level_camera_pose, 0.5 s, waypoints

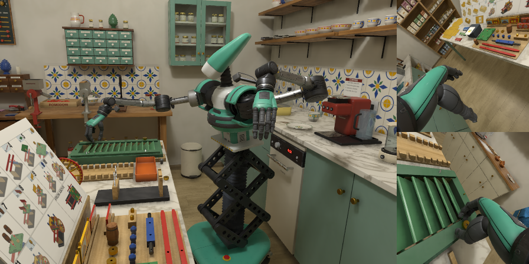R -552 439 1482, -1 100 0, -66 -1 -75, 27, tips 15 26 124, 24 68 125, 6 68 126, -10 40 66, -22 39 59. L 202 236 923, -1 100 0, 20 0 98, 96, tips 15 12 123, 21 -106 124, 4 -106 125, -13 -107 122, -28 -104 102. Base. Camera 1366, 0 25 97, 100 -2 0
R362610620499600500434499425027t500500500i500500500m500500500r500500500l500500500 L551559481499600500520500598096t500500500i500500500m500500500r500500500l500500500 B500500500

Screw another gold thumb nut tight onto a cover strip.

R355610624500600500434500425027i500499500m500500499 L550559481
